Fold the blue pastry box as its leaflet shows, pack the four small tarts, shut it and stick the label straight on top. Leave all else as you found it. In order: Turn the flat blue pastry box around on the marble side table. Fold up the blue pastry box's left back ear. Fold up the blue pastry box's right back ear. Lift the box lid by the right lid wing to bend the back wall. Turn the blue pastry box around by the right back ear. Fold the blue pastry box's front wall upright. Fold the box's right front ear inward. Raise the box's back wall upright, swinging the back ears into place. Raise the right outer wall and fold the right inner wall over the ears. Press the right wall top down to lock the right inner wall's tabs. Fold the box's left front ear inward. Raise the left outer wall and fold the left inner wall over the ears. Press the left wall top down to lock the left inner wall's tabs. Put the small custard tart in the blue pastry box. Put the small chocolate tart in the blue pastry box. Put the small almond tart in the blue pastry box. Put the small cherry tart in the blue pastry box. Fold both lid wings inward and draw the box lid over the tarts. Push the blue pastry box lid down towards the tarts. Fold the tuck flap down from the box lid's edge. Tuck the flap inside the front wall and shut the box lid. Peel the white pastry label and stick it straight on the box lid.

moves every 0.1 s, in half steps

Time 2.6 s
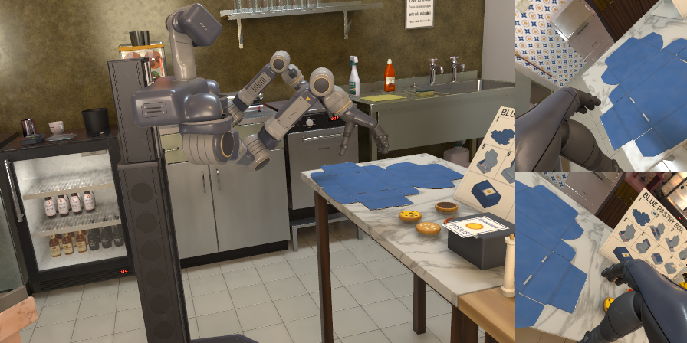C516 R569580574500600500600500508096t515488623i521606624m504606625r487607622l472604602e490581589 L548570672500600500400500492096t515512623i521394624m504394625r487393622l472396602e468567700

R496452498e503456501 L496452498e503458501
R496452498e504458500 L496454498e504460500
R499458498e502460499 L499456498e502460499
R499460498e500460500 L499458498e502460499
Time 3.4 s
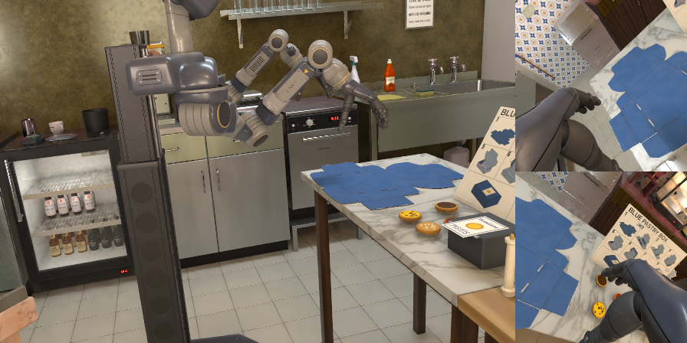C516 R569563574500600500600500508096t515488623i521606624m504606625r487607622l472604602e491563589 L548552671500600500400500492096t515512623i521394624m504394625r487393622l472396602e468549700

hold
hold
R499496498 L496498498
hold
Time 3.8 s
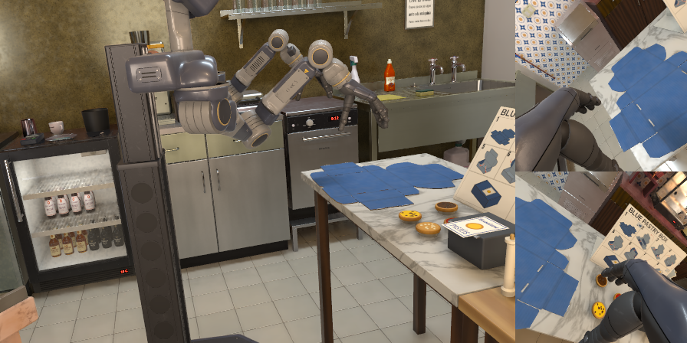C516 R569563574500600500600500508096t515488623i521606624m504606625r487607622l472604602e490562589 L548553672500600500400500492096t515512623i521394624m504394625r487393622l472396602e468548700

hold
hold
R500494500501498497500
R505488501504496495500e509504495
R511480503505496493500e517502493
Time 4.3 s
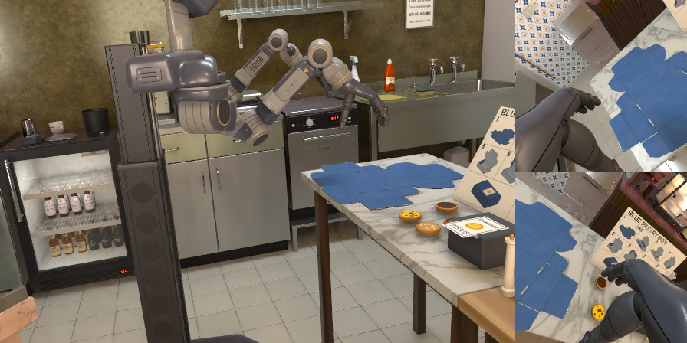C516 R570562574502600501599498510096t515488623i521606624m504606625r487607622l472604602e491562588 L548552672500600500400500492096t515512623i521394624m504394625r487393622l472396602e468548700

R514476504504494491500e518502492
R517468506506490487500e524502489
R521462509507488484500e530506483
R521458509506486483500e531506482
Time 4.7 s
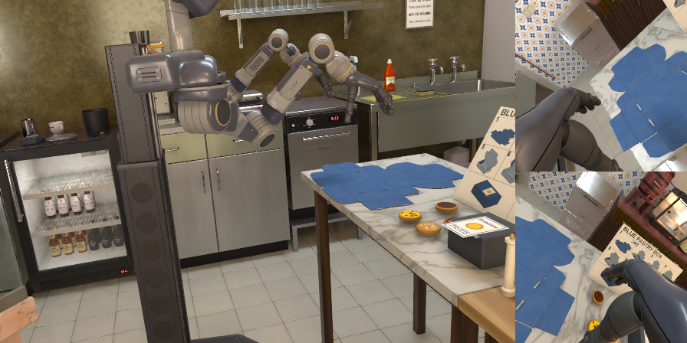C516 R575555576511599505598489516096t515488623i521606624m504606625r487607622l472604602e496563586 L548552672500600500400500492096t515512623i521394624m504394625r487393622l472396602e468548700

R520454511507484480500e533502481
R520448514507482480500e539506475
R518444515506478478500e544506468
R516444516503476477500e543506466
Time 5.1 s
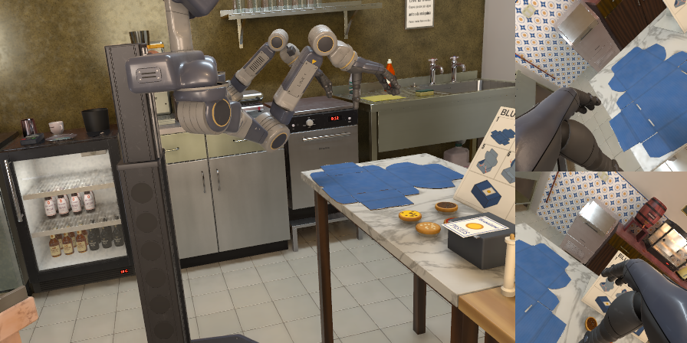C516 R580544580524596512592473529096t515488623i521606624m504606625r487607622l472604602e505564580 L548552672500600500400500492096t515512623i521394624m504394625r487393622l472396602e468548700

R512446516502474476500e544508464
R505448520501472477500e545510458
R499452523498468476500e547508450
R495458524494466478500e545508446
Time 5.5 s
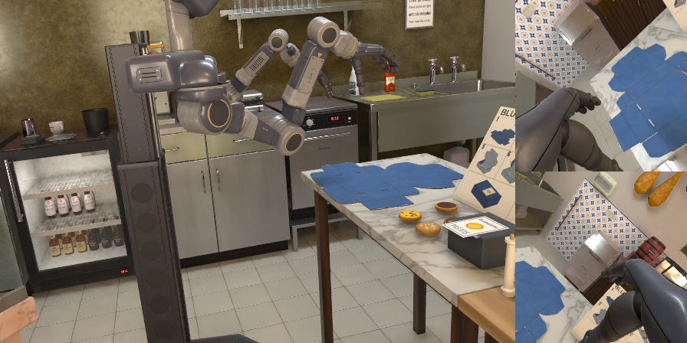C516 R583532586538591518577458548096t515488623i521606624m504606625r487607622l472604602e515566571 L548552672500600500400500492096t515512623i521394624m504394625r487393622l472396602e468548700

R492468518493466479500e546508439
R491476508488468479500e549510428
R494488490486472480500e548512415
R500498468485480481500e542514405
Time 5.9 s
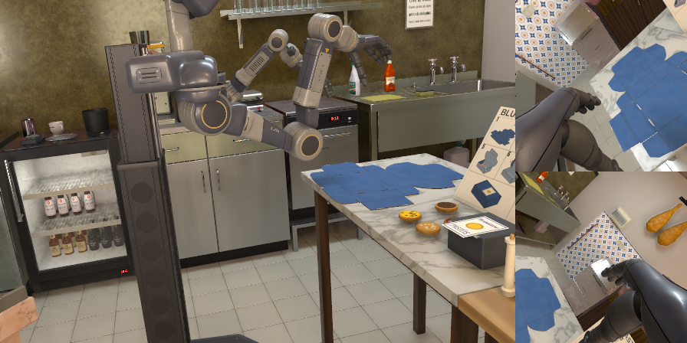C516 R582527588547586520556454569096t515488623i521606624m504606625r487607622l472604602e525568555 L548552672500600500400500492096t515512623i521394624m504394625r487393622l472396602e468548700

R505508451484488484500e535516395
R503518445483492487500e526516393 L498498497
R501530444483492491500e516516390
R497540446482492497500e505516391
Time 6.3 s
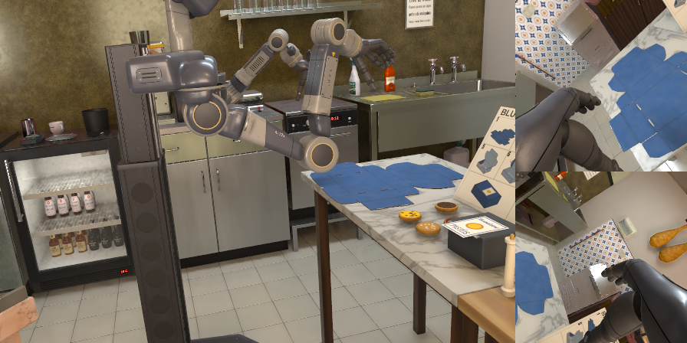C516 R583531577555583512545458579096t515488623i521606624m504606625r487607622l472604602e531571531 L548552671500600500400500492096t515512623i521394624m504394625r487393622l472396602e468548700

R493550447482492501500e497514394
R490558446483492503500e486516395
R489562444485494506500e477514398
R486564443489496509500e470512402
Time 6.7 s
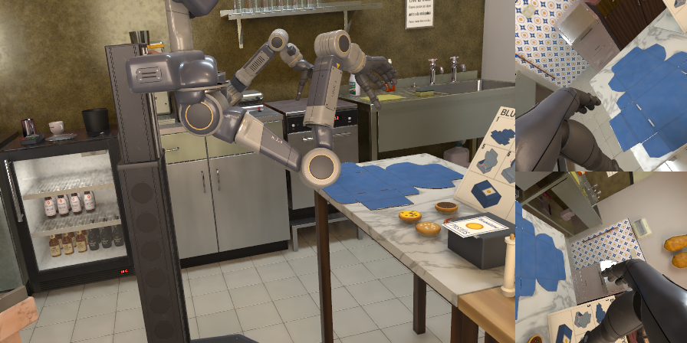C516 R582544565553585504541470586096t515488623i521606624m504606625r487607622l472604602e528575508 L548552671500600500400500492096t515512623i521394624m504394625r487393622l472396602e468548700

R482568444490498510500e461514407
R476568447494498513500e456512415
R472568451497496515500e451510422
R468568456498498517500e446510429
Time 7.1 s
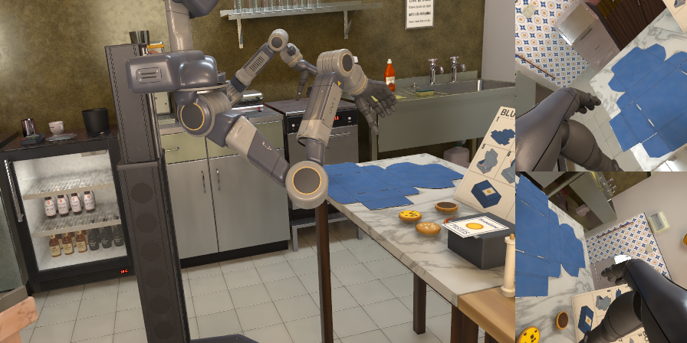C516 R577560553545589500542479588096t515488623i521606624m504606625r487607622l472604602e519578489 L548552671500600500400500492096t515512623i521394624m504394625r487393622l472396602e468548700

R463564459501498518500e444508438
R460560463504498519500e443510445
R458556466504500519500e445508453
R456552472506500519500e447506459
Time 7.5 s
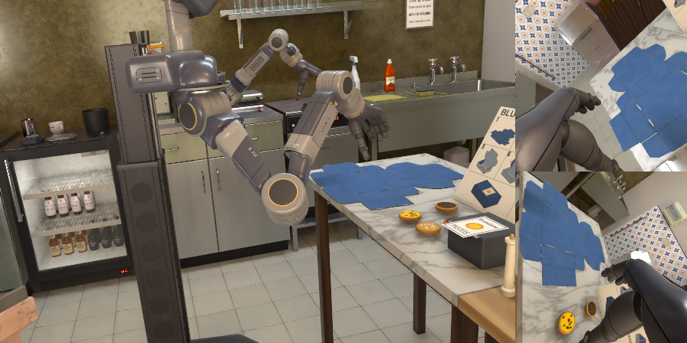C516 R568574545532595502544484588096t515488623i521606624m504606625r487607622l472604602e506580476 L548552671500600500400500492096t515512623i521394624m504394625r487393622l472396602e468548700

R458546478508500518500e448506465
R460540482507500517500e452504472
R462534485507500517500e457504476
R463528487509502516500e460504482
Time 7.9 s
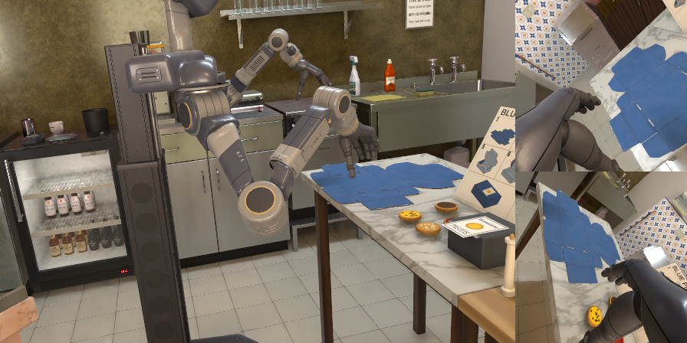C516 R558583541519598507546484587096t515488623i521606624m504606625r487607622l472604602e494581469 L548552671500600500400500492096t515512623i521394624m504394625r487393622l472396602e468548700

R467522491510502513500e463504484
R471518494508500509500e468504488
R476516495505500509500e474502492
R482512497504502507500e481502495
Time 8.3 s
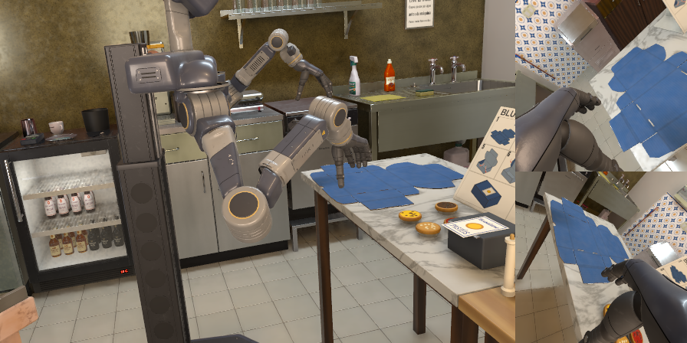C516 R552588540511599513548483586096t515488623i521606624m504606625r487607622l472604602e487582467 L548552671500600500400500492096t515512623i521394624m504394625r487393622l472396602e468548700

R485508497503502505500e486502496
R490504499502500503500e494502497
Re499500498
hold
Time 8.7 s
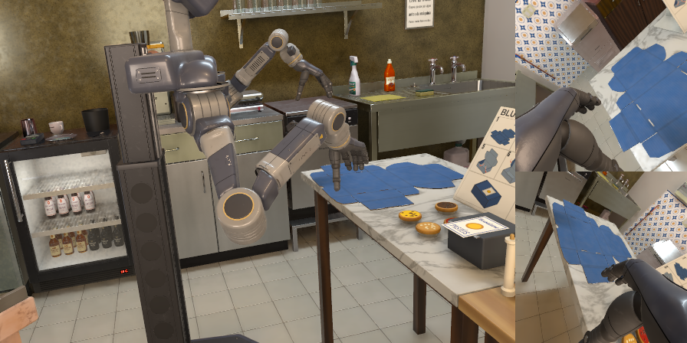C516 R550589540509599515549483585096t515488623i521606624m504606625r487607622l472604602e485583466 L548552671500600500400500492096t515512623i521394624m504394625r487393622l472396602e468548700

R497498499
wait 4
R496498498
hold
hold
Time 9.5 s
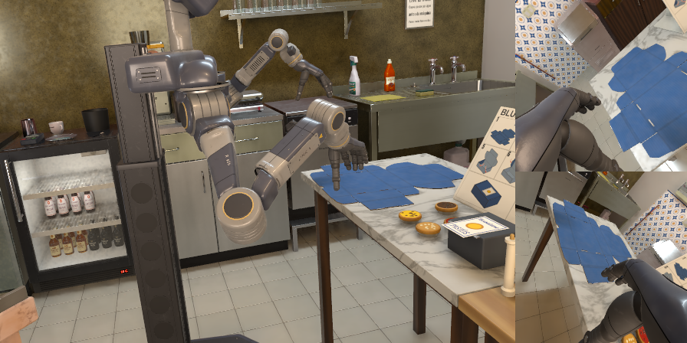C516 R550589540509599514549483586096t515488623i521606624m504606625r487607622l472604602e485582466 L548552671500600500400500492096t515512623i521394624m504394625r487393622l472396602e468548700

Rt500501501i500499501m500498500r500498500l500499501 L493526463500522496500t500499500i500501500m500502500r500502500l500501501
Rt500510501i500490501m500490500r500490500l500493504 L489556428498542492500t500491501i500509501m500509500r500509500l500506504
R499500498502500499500t500512501i500487501m500488500r500488500l500492504 L486566416495548491500i500510501m500512500r500512500l500508504
Rt500513501i500488500m500488500r500488500l501492504 L486564416495550491500t500489501i500510501m500512500r500512500l501509504e490572478
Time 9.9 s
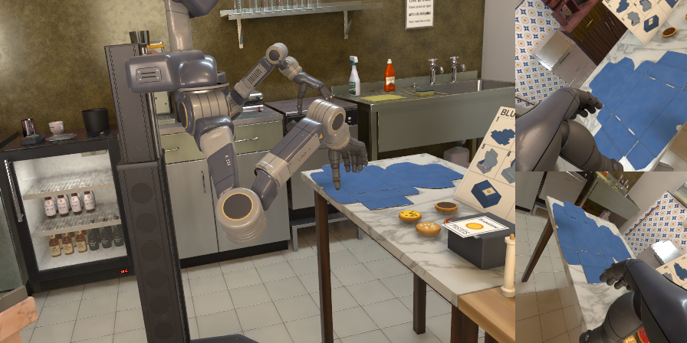C516 R550589540509598515549482585081t515499624i521594625m504596625r488596622l472597606e484583466 L546564656505600497403505522084t515504624i521404625m504404625r488404622l472404607e467560698

Rt500506500i500495500m500495500r500495500l501493503 L486564416497550490500t500494500i500505500m500505500r500505500l500505502e491566475
Rt500504500i500497500m500495500r500496500l500498501 L486564418497550490500t500494500i500504500m500505500r500505500l500502501e493566472
Rt500507500i500496500m500498500l500497501 L486564418495548491500t500499500i500500499m500501500r500503500e496564468
Rt500501500i500499500m500498500 L487564417495548491500t500491501i500504501m500503500
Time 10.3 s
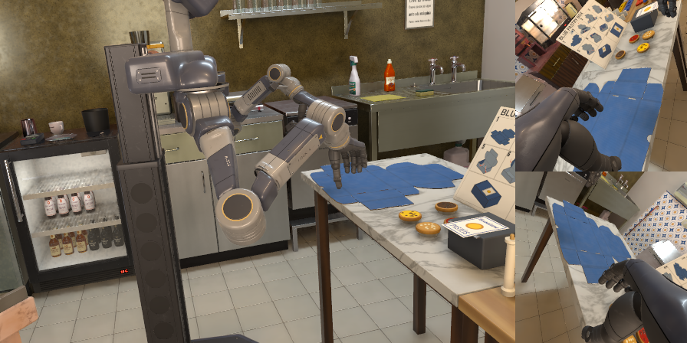C516 R550589540509598515549482585068t515506624i521588625m504590625r488591622l472592608e484583466 L544579638509599492418513556074t515498624i521408625m504409625r488410622l473409608e465575692

R498500501 L487566417497550490500t500498500i500502500m500501500
L489560424498546492500t500492500i500504500m500502500
R497500499501500502500 L491536452498528497500t500487500i500507500m500504500
Lt500503500i500499500m499500500
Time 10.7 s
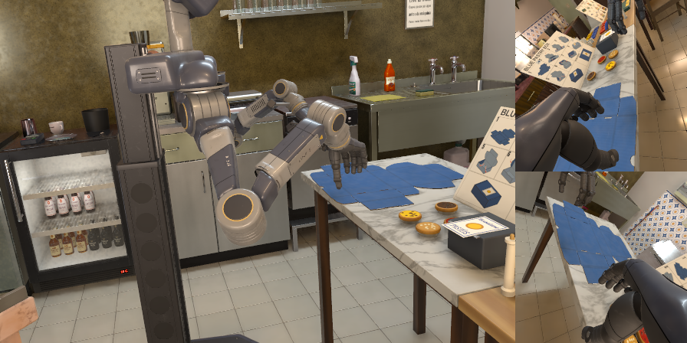C516 R550589540508598516549482585070t515505624i521589625m504590625r488590622l473591608e484583466 L542589624511599487437517576057t515486625i521415626m504413625r488410622l473408608e466584685

Lm500499500
hold
hold
hold
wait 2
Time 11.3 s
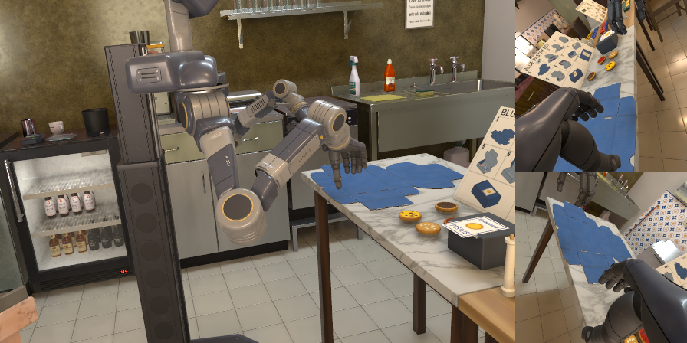C516 R550589540508598516549482585070t515505624i521589625m504590625r488590622l473591608e484583466 L542589625511599487437517575070t515496625i521411626m504411625r488410622l473408608e466584685

hold
B500502499
B499506496
B499513492
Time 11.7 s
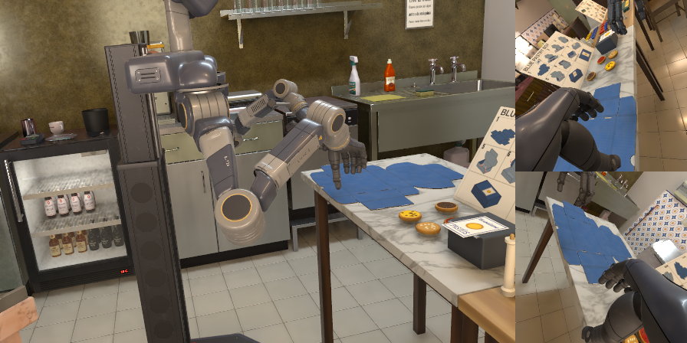C516 R549589540508598516550482585070t515505624i521589625m504590625r488590622l473591608e484583467 L542589625511599487437517576070t515496625i521411626m504411625r488410622l473408608e466584686

B499520488
L497500506 B498527485
B497534481
B497540477
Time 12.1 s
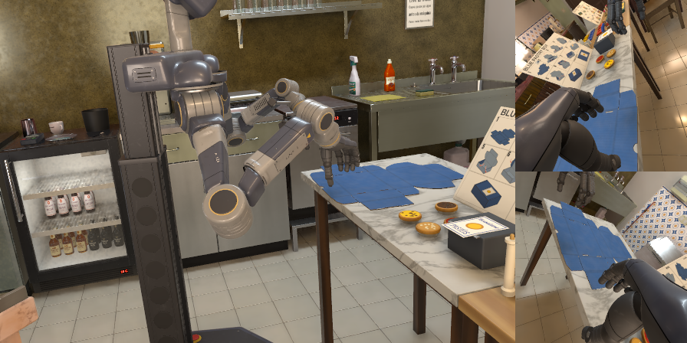C516 R545589548509598515554482582070t515505624i521589625m504590625r488590622l473591608e477583476 L543589633510599487441517579070t515496625i521411626m504411625r488410622l473408608e470584696

B498545473
B498550471
B497555468
B496559465
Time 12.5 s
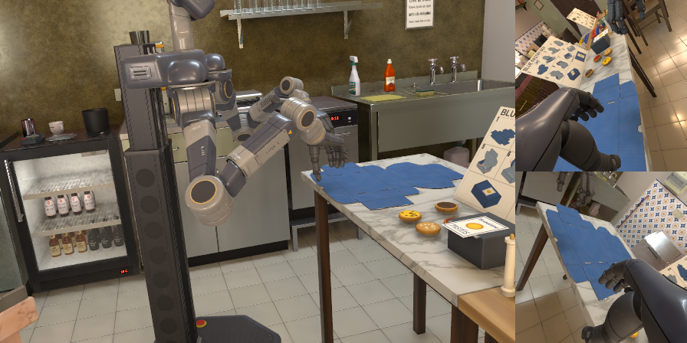C516 R540589561510598514562482577070t515505624i521589625m504590625r488590622l473591608e465583495 L546589646509599486449517584070t515496625i521411626m504411625r488410622l473408608e478584714

B497562463
B497565462
B497568461
B496569460
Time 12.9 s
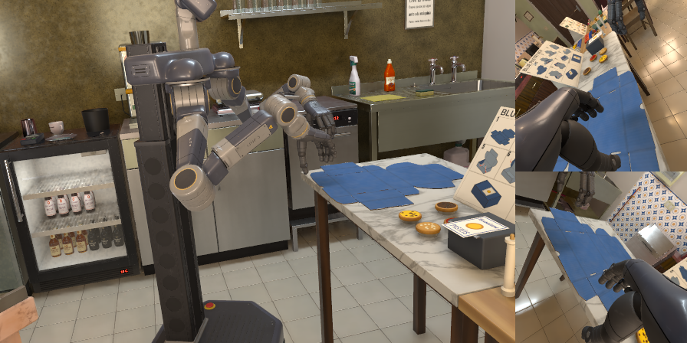C516 R534589578512598513570482569070t515505624i521589625m504590625r488590622l473591608e453583522 L550589662507599485459517590070t515496625i521411626m504411625r488410622l473408608e491584738

R499498503 B496570459
B497570458
B497570459
B497569460
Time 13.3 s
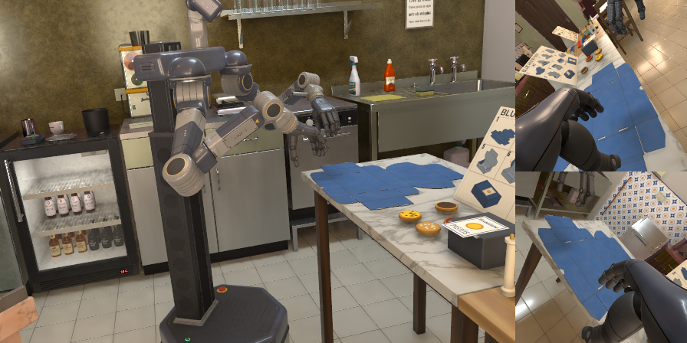C516 R531589598514598511579482559070t515505624i521589625m504590625r488590622l473591608e443583552 L557589679505599484471517594070t515496625i521411626m504411625r488410622l473408608e509584761

B497567461
B497564462
B496561464
B497557466
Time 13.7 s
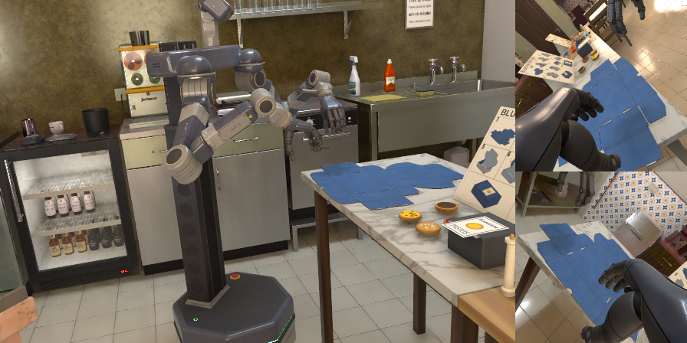C516 R530589615515598509585483550070t515505624i521589625m504590625r488590622l473591608e437583580 L566589693503599483482517597070t515496625i521411626m504411625r488410622l473408608e527584781

B497553469
B497548472
B497543475
B498537478
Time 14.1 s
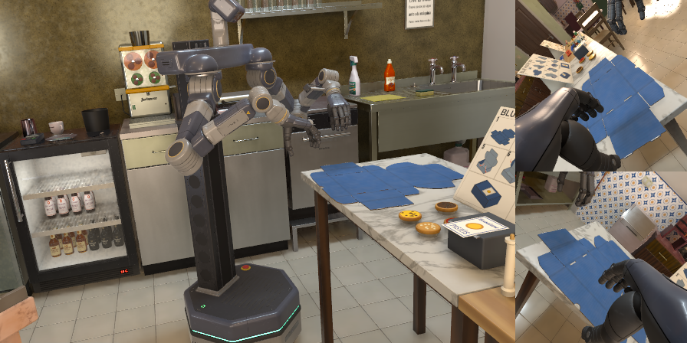C516 R531589628515598508589483542070t515505624i521589625m504590625r488590622l473591608e435583602 L573589703501599483491517598070t515496625i521411626m504411625r488410622l473408608e542584794

B498531482
B498524486
B499518489
B499511493
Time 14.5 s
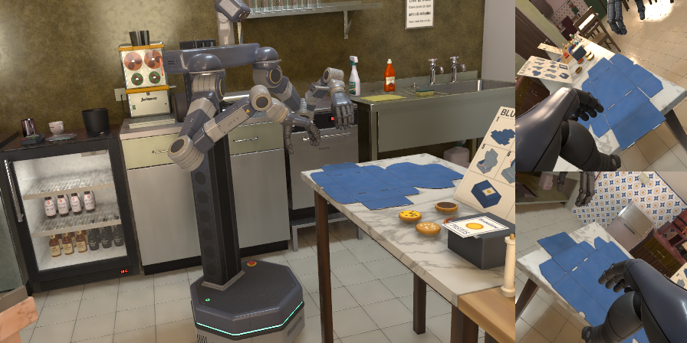C516 R532589634516598507591483539070t515505624i521589625m504590625r488590622l473591608e435583614 L577589707501599483495517598070t515496625i521411626m504411625r488410622l473408608e551584800

hold
hold
hold
R522518515499512503500t500503500i500499500m500499500r500498500l500499501 L519518464503516498500t500499500i500501500m500501500r500502500l500501501
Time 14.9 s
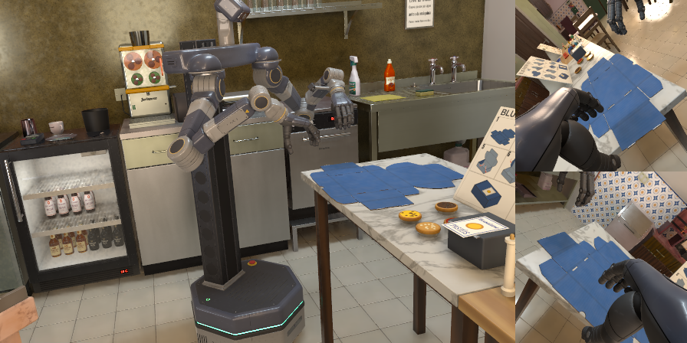C516 R531589634516598508591482538070t515505624i521589625m504590625r488590622l473591608e435583615 L576589707501599483495517598070t515496625i521411626m504411625r488410622l473408608e552584801

R549536534498526508500t500509500i500495500m500498500r500496500l500497501 L542536428508532498500t500490500i500505500m500503500r500503500l500503501
R561544539499530510500t500503500i500498500m500499500 L550544414508536498500t500499500i500501500m500501500r500503500
R562542536498530508500t500512500i500493500m500495500r500496500l500497500 L550544414507536496500t500488500i500507500m500504500r500503500l500503500
R556540537498530508500t500499500i500498500m500497500r500498500l499501499 L546542416507536496500t500500499i500502500e562462412
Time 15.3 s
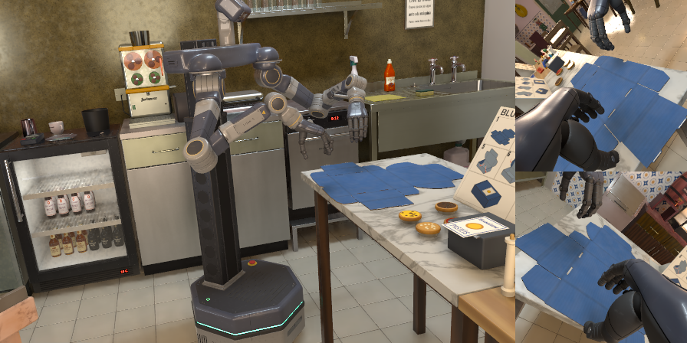C516 R545599642509600503598490516056t515514625i521583625m504586625r488586622l473584611e446585614 L588599687498600490524510597057t515487625i521416626m504414625r488414622l473413609e567579785

R553540537499530507500t500505500i500497500r500497500l499500499 L544540415509536495500t500493499i500504500r500503500l500503500
R555542536499530507500t500497500m500497500l499501499 L545540414509536495500t500503500i500501500m500502500
R555542536498528508500t500499500i500498500m500496500r500497500l499503498 L546540416507536496500t500501500i500502500m500504500r500504500l500503500
R550536531497526506500t500502500i500498500m500499500l499501498 L539536427505532497500t500497500i500502500m500501500
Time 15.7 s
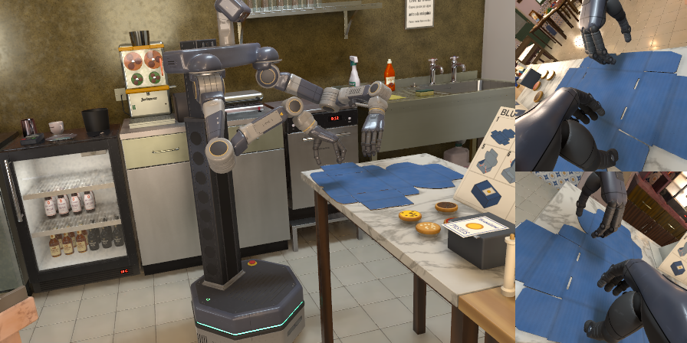C516 R557609650503600501600497494055t515513625i521582625m504583625r488583622l473582611e463587616 L598609669499600497549503587054t515488624i521418626m504418625r488418622l473416609e577570761

R541530527499522505500t500509499i500495500m500499500e560498512 L532530438505528497500t500499500m500502500
R533524525500518504500t500499500i500499500m500498500r500499500 L528524447504522495500
R517514513499512503500t500497500i500501500m500498500 L515512470502512496500t500502500
R505504504l500501500 L502502492
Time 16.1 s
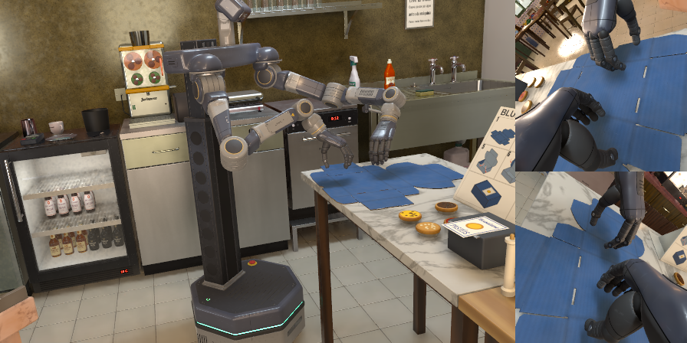C516 R563613653500600500598500482052t515514624i521580625m504581625r488582622l472583609e473587619 L603613660500600501561500579052t515487624i521419626m504419625r488419622l473417609e577562740

hold
hold
hold
hold
